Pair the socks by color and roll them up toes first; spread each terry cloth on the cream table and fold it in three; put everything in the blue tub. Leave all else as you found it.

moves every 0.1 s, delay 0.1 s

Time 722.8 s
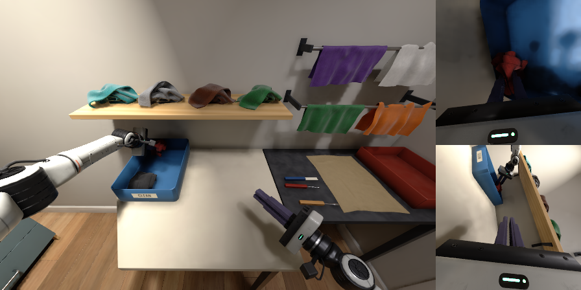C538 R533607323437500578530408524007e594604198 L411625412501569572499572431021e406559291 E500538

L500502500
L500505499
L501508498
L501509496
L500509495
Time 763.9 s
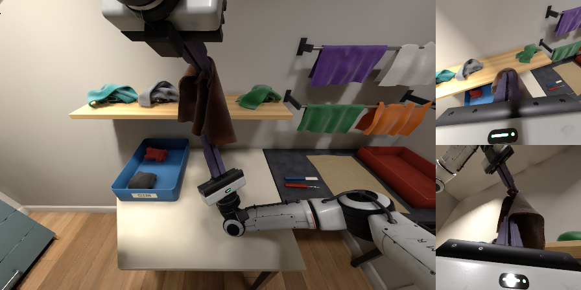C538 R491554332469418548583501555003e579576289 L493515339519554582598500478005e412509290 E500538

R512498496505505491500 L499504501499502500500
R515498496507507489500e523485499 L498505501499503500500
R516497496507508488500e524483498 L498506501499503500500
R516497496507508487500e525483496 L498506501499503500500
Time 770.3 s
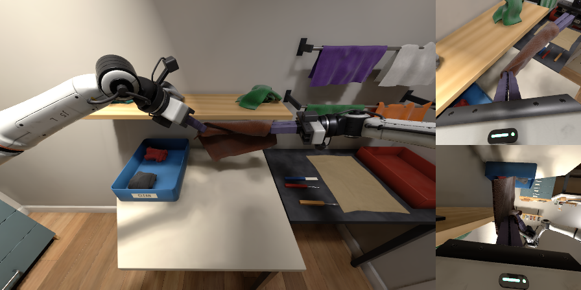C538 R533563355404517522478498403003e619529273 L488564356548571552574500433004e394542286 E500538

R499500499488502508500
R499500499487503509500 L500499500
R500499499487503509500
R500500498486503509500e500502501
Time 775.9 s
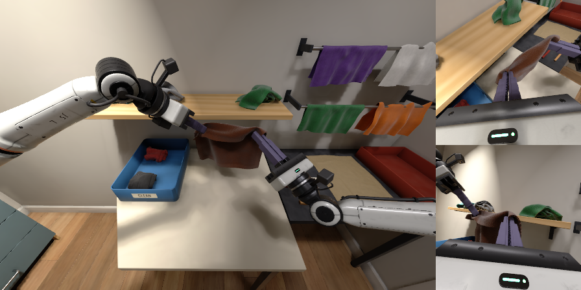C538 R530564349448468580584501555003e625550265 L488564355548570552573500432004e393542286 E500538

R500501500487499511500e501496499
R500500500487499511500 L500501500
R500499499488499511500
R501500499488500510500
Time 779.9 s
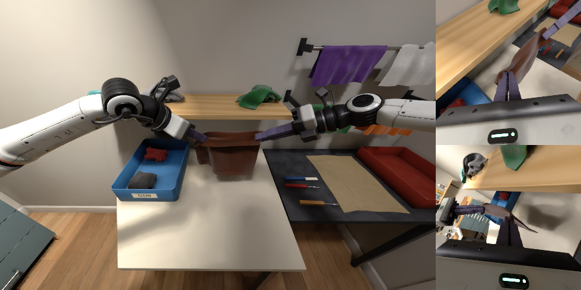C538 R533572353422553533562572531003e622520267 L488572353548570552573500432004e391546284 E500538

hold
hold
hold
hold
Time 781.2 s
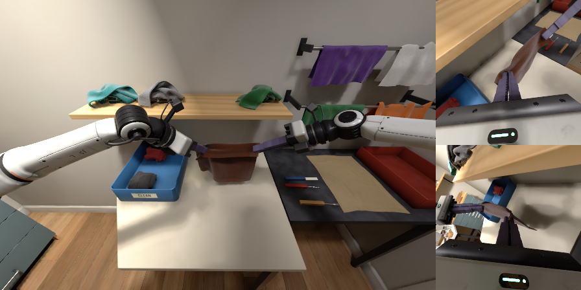C538 R534587353424557530564570532003e621527270 L488587353548571552573500432004e391553283 E500538

R500519477499499498500 L499521477
R500520477499499498500 L500520477
R500521478499499498500 L500521478e494507491
R500521479499499498500 L499521479e494506491
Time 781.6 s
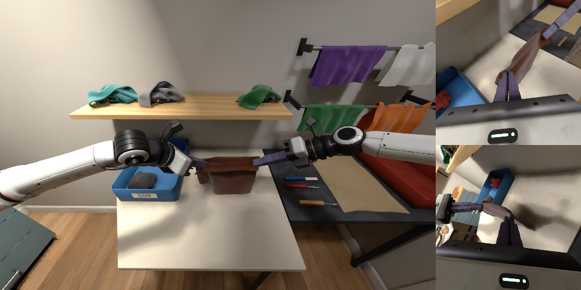C538 R533596344425560529566568532003e624529267 L487596344548571552574500432004e387558278 E500538

R500520480499499498500 L499521479
R500521479 L500521479
R500521479499499499500 L500521480
R500520479499499498500e502502497 L499521480
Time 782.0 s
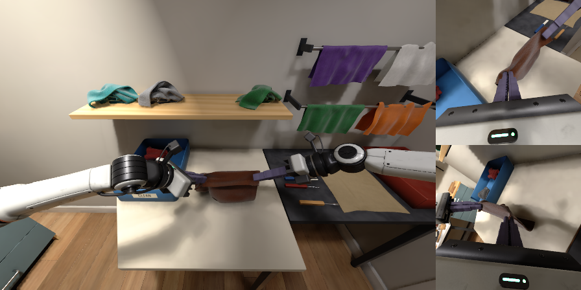C538 R533605335426562527567567532003e626531264 L487606335548571552574500432004e384562274 E500538

R500520480e501500498 L499521479
R500520480500500498500e502501497 L499521478
R501521479500499498500 L500521479
R500520479499499498500 L500521479
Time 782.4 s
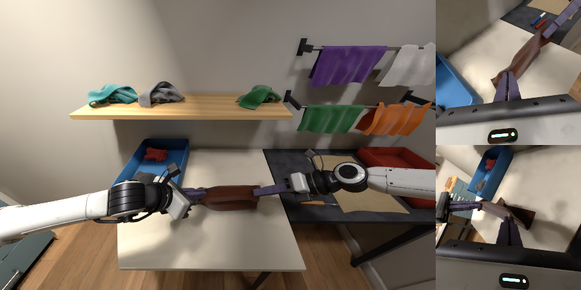C538 R533614325427564526569565532003e627533262 L487615326548571552574500432004e383567269 E500538

R500520480 L500521479
R500520479499500498500 L499520479
R500519478500499498500 L499520478
R500518479500499498500 L499519479
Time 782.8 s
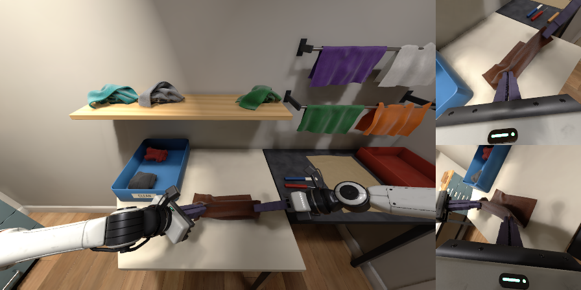C538 R533624316428565525570564532003e628535260 L487625316548571552574500432004e381572263 E500538

R500515483 L500515483e500514487
R501510488 L502510487500501500500e503525478
R501508489 L502507489e508537463
R500508490 L500507489e514543451
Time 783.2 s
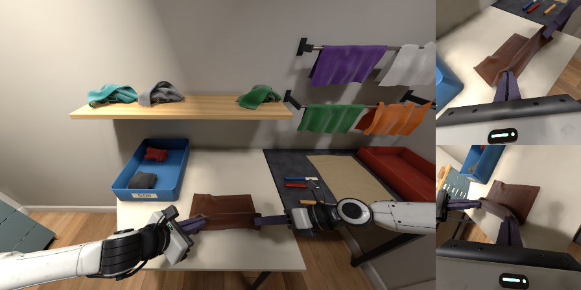C538 R533629308429566524570563532003e629537259 L487631309548571551573500432004e381580255 E500538

R500509489 L499508489e522545442
R500508488 L500509488e532545434
R500508487 L499510488e542540430
R500509487 L498510488e549531430
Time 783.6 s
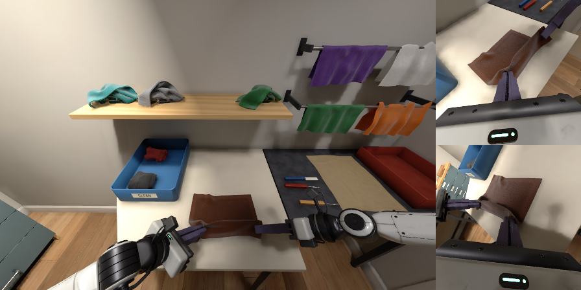C538 R533633303429566524570563533003e630539258 L487634304549571551573499431004e391599231 E500538

R500509488 L498510487e554521435
R500508489 L498509488e552512445
R500505493 L498506492e533505468
L499503497500500501500e511501490
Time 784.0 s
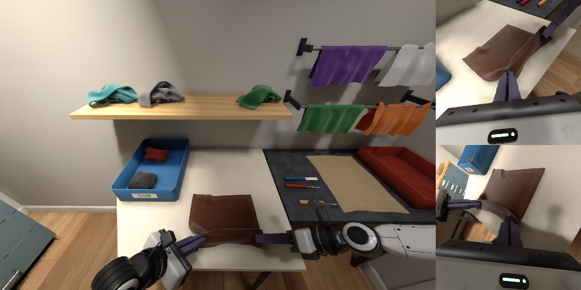C538 R533637298429566524570563533003e630541257 L486638298549571551573499432004e413609203 E500538

Le501501500
hold
R501500500 L501499500500500500500
hold
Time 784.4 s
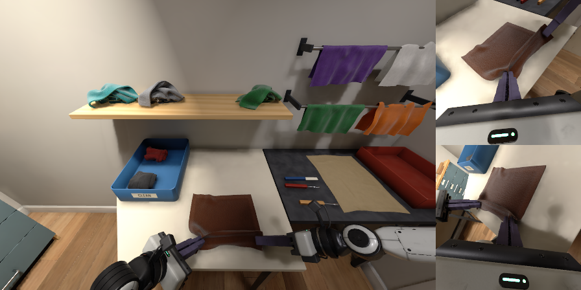C538 R533637297429566524570563533003e630541257 L486639298548571552573500432004e416609200 E500538

R501497498 L500497498e508500494
R500495496 L500494496e520501486
R501494494 L501493494e538501477
R502495493499500500500 L501494492501500500500e553497471
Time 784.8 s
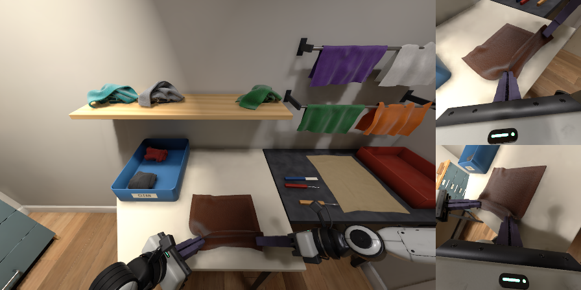C538 R533636296429567524570563532003e630540256 L486638297548571552573500432004e420609198 E500538

R502497495 L500499490e548493472
L499503491e534491478
L499503495e518494488
Le506498496
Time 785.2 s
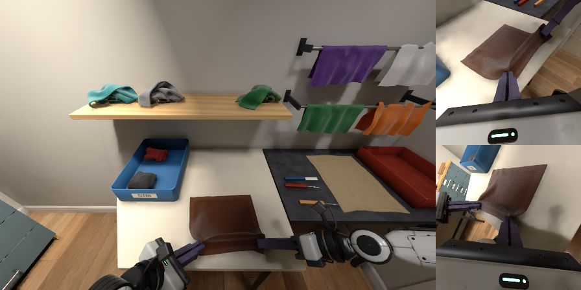C538 R533635294429566523570564532003e631539254 L486637293548570552573501432004e439607186 E500538

hold
hold
hold
R500501500500500500531 L500500499499500500540
L500500499500500500540
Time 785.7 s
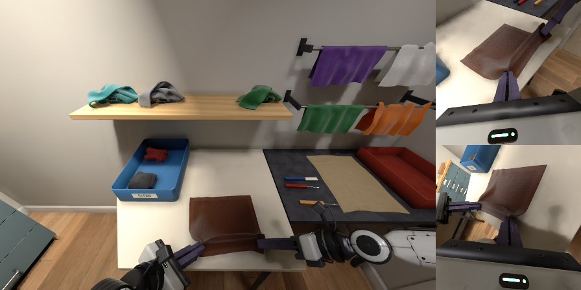C538 R533635294429566523570564532003e631539254 L486637293548570552573501432004e441606185 E500538

L500500500500500500540
L499500500500500500540
L500500500500500500540
L500500500500500500537
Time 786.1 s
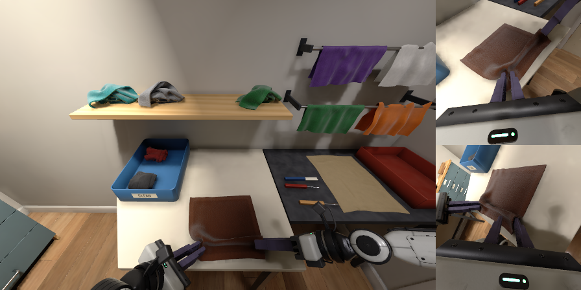C538 R533635294429566523570564532034e631540254 L486637292548571552574500432023e441606185 E500538

hold
hold
hold
hold
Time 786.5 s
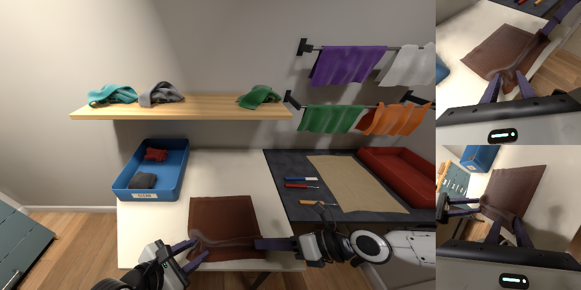C538 R533635294429566523570564532034e631539254 L486637292548571552574500432052e441606185 E500538

hold
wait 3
R505499502 L499499500
R511499505501499500500 L496498500
R518498505502498499500 L492495501
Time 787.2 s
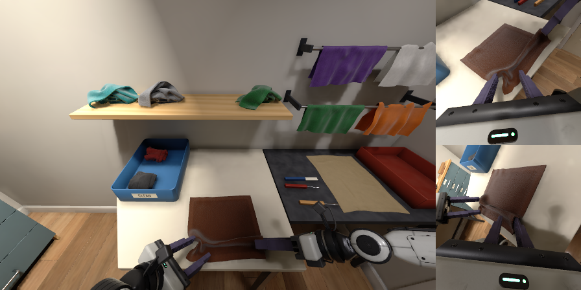C538 R534635295429566523570564532034e632540253 L486637292548571552574500432060e441606185 E500538

R523497504504497498500 L488492503
R524495505505496498500 L486489505
R522494505505496498500 L485486505
R517493505505495498500e503502482 L487486505498503501500
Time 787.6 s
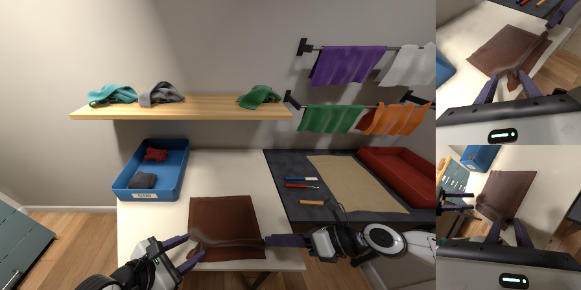C538 R543633297429567524570560539034e636543241 L481634294548571552574500432060e438607187 E500538

R513491507506493497500e502502487 L489486507497506502500
R510489509507492495500 L491486509497508503500
R508485510507492495500 L492484511497509504500
R506482510507493496500 L492483513497509504500e477508552
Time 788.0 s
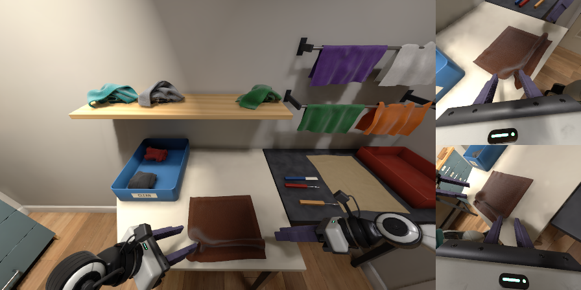C538 R550629300431568523568552551034e637542235 L476627297550573546568500427060e432612200 E500538

R505481511507493496500 L492483514497509504500e470502552
R503483509506494496500 L493486512497507503500e471498544
R502488507504495497500 L496489509498505502500e475496532
R501494504 Le485497517
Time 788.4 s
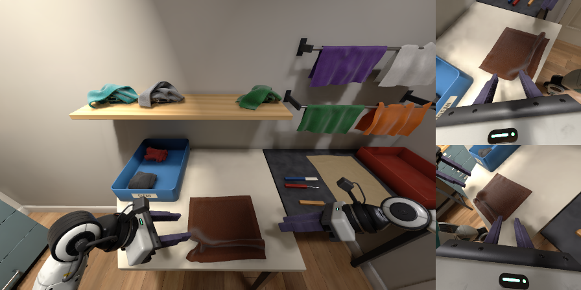C538 R552621304433570523565542563034e637541233 L473620302551578536558500419060e421614222 E500538

R500498501 L500498501
hold
hold
R498500500501498498540 L501501500500502501526e495498504
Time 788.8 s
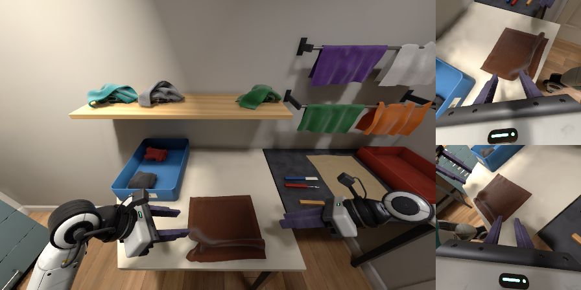C538 R552619305433571522564540565034e637541234 L472618303551579535557500418060e417613226 E500538

R496501499502495496540 L502501499499504503500e489495510
R494502499502491494540 L504502499498506504500e484493517
R492503497502489493540 L505503499498508505500e481491521
R491503497503488492529 L504504498498509506500e481489522
